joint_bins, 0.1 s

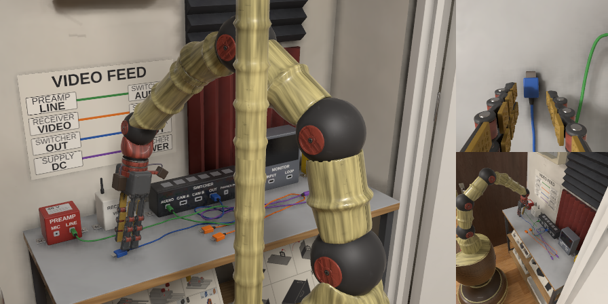R joints -35 14 33 84 17 50 -96, 483 386 824, -12 18 -98, 87 49 -2, 37. Torso joints 64. Camera -718 362 1498, 92 -18 -36, -19 -98 0

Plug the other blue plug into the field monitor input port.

128 129 128 128 128 127 128 71 128
